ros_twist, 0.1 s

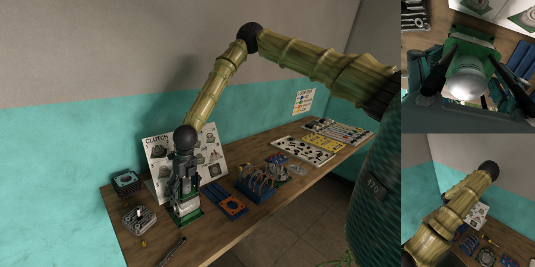R 640 -221 124, 0 0 -100, -64 -77 0, 90. Base. Camera 453 347 642, 21 -89 -41, -97 -24 4

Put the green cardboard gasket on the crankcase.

twist: {linear: {x: 0.000, y: 0.000, z: 0.000}, angular: {x: 0.00, y: 0.00, z: 0.00}}
gripper: {position: 0.102}
cmd_vel: {linear: {x: 0.000, y: 0.000}, angular: {z: 0.00}}
